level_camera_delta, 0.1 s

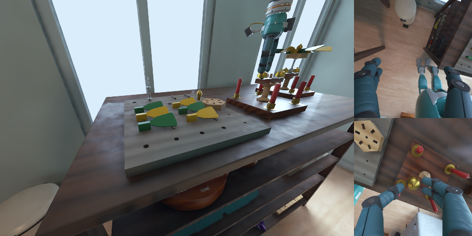R 306 17 453, 3 100 -1, 61 -1 79, 37, tips 0 -27 145, 12 26 147, -12 27 146. L -413 -130 74, 0 100 0, 82 0 57, 126, tips 0 75 145, 12 -74 147, -12 -74 147. Base. Head -35 25. Camera 169, 0 42 91, 100 0 0

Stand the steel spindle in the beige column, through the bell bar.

R463479504499492500494t500506499i500496499m500496499 L500500500 B500500500 E501500
